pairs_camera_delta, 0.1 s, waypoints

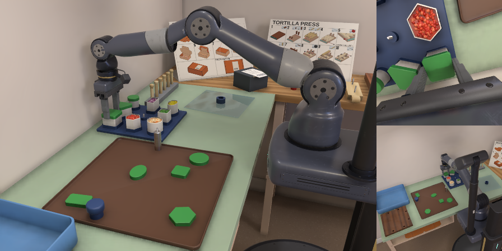R -267 -47 1183, 0 90 44, -33 41 -85, 55. Base. Camera 537, 0 -90 -44

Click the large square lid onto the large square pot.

position x=+0 y=+5 z=+2 rotation rx=+0.1 ry=+0.0 rz=+0.0 grip=-13 | base forward=+0 left=+0 turn_left=+0.0
